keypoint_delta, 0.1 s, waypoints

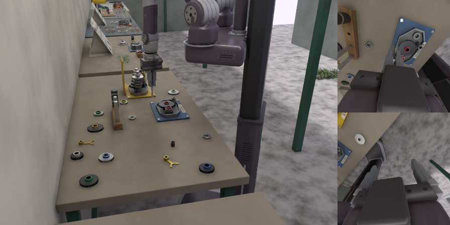R 156 337 1817, 0 100 0, 33 0 94, 94. L -88 502 1398, 0 100 -1, 95 0 31, 9. Base. Camera 648, -1 43 90, 100 1 0

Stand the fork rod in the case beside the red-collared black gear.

R499500499501500502501499502 L569501521492501498509501505 B500500500
